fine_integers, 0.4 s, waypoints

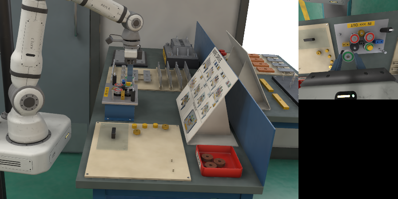R 402 220 161, 0 -1 -100, -16 99 -1, 38. Base. Camera 641 -1261 685, -10 92 -38, 99 13 6
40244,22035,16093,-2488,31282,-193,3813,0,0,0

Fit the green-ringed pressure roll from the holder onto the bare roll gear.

39437,24761,12723,-2455,31289,-112,82,-41,4,-1
